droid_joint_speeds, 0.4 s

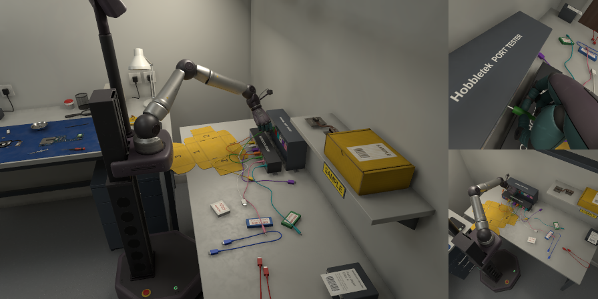R joints -48 61 -43 69 -4 55 116, 667 145 961, 28 3 -96, 12 -99 0, 0, tips 16 36 105, 19 56 107, 7 46 63, -10 43 56, -22 42 51. Torso joints 726. Base. Camera 201 -1341 1819, 13 84 -53, 98 -17 -4

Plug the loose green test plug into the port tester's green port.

[0.02, 0.02, 0.01, -0.05, 0.00, 0.02, -0.01, 1.00, 0.004, 0.019, -0.013, 0.002, -0.013, -0.011, 0.000, 0.000, 0.000, 0.000, 0.000, 0.000, 0.000, 0.000, 0.000, 0.000, 0.000, 0.000, 0.000]
